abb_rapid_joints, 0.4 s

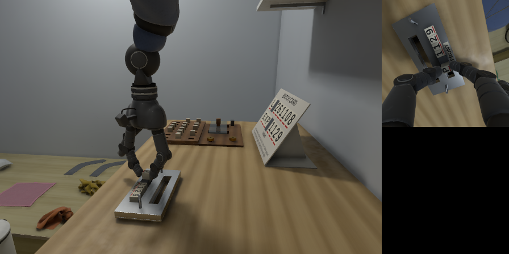R joints 92 114 -126 128 -62 -21 33, 231 -634 857, 0 1 -100, 41 91 1, 63, tips 0 -18 177, 15 17 178, -15 118 160. Torso joints 837. Base. Camera -299 -848 1122, 94 18 -27, 19 -98 -1
MoveAbsJ [92.2,113.8,-126.5,127.8,-61.9,-20.6,33.1], vmax, fine, tool0;
g_MoveTo 63.0;
Set_thumb [0.0,-17.7,176.8];
Set_index [15.2,17.2,178.4];
Set_middle [-15.2,118.3,160.3];
Set_torso [836.9];
Set_base [0.0,0.0,0.0];

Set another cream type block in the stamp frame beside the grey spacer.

MoveAbsJ [93.2,113.8,-128.6,127.2,-60.9,-21.2,32.2], vmax, fine, tool0;
g_MoveTo 48.2;
Set_thumb [0.0,-13.6,175.8];
Set_index [15.2,9.5,176.3];
Set_middle [-15.2,118.5,160.1];
Set_torso [837.7];
